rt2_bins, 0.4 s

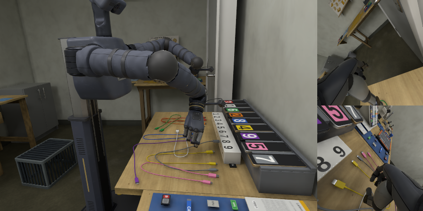R 470 -140 50, -19 -3 -98, 13 -99 0, 8, tips 18 30 107, 18 63 108, 7 44 74, -10 40 66, -21 39 60. L 389 413 144, -18 -7 -98, 34 -94 0, 71, tips 15 12 123, 15 -104 124, 6 -43 74, -10 -40 67, -21 -39 60. Base. Camera 535 -877 432, -26 93 -28, 97 25 -5

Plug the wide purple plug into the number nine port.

0 95 197 133 127 127 138 232 128 128 128 128 128 128 128 128 128 128 128 128 128 128 128 128 128 128 128 128 128 65 128 128 128 128 128 128 128 128 128 128 128 128 128 128 128 128 128 128
